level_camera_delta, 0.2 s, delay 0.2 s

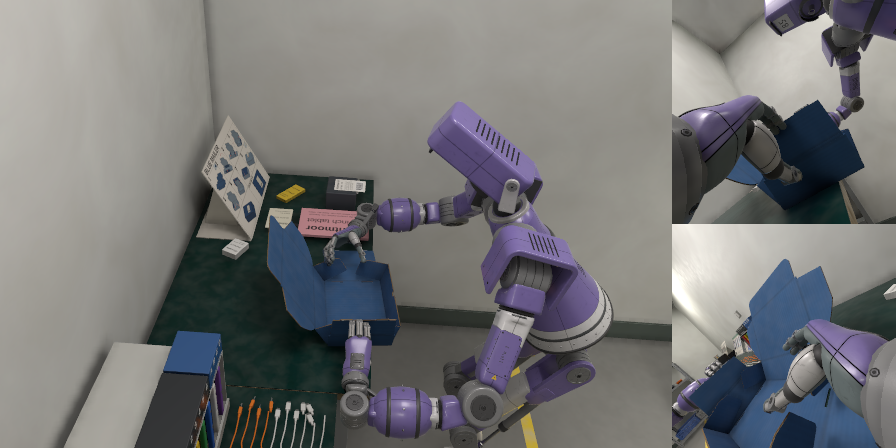R 84 1179 1481, 16 24 -96, -97 -16 -20, 85, tips 15 -3 124, 21 97 125, 4 97 125, -12 99 121. L 117 1181 1140, 4 47 88, -2 88 -47, 69, tips 15 -5 124, 21 -89 126, 4 -89 126, -12 -90 122. Base. Camera 2065, 2 58 82, 100 -4 0

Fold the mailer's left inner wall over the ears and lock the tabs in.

R532507500499496492501t500500500i500500500m500500500r499499501 L500500500500500500501t500500500i500500500m500500500r500500500 B500500500
